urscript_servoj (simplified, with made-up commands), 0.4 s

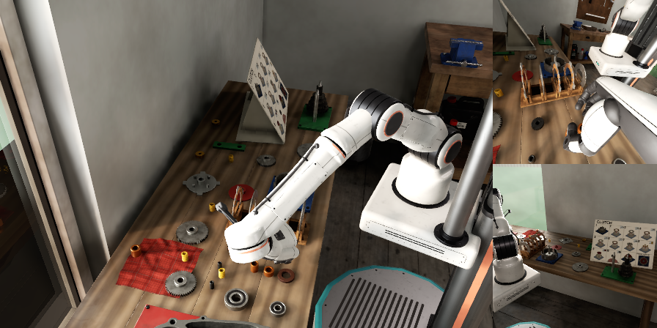R joints -67 51 71 -60 121 152, 379 443 63, 37 -18 -91, -41 -91 1, 21, tips 24 37 155, 24 96 157, 9 62 105, -14 57 94, -30 56 85. Torso joints 514. Base. Camera -25 1227 1008, 40 -70 -59, -86 -51 1
servoj([-1.1710, 0.8844, 1.2437, -1.0448, 2.1155, 2.6495])
rq_move(215)
set_thumb([0.024, 0.037, 0.155])
set_index([0.024, 0.096, 0.157])
set_middle([0.009, 0.062, 0.105])
set_ring([-0.014, 0.057, 0.094])
set_little([-0.030, 0.056, 0.085])
set_torso([0.514])
set_base([0.000, 0.000, 0.0000])

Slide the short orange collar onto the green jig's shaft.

servoj([-1.1951, 0.8766, 1.2742, -1.0328, 2.0788, 2.6607])
set_thumb([0.023, 0.037, 0.155])
set_index([0.024, 0.097, 0.156])
set_middle([0.009, 0.062, 0.106])
set_base([0.005, 0.001, 0.0004])
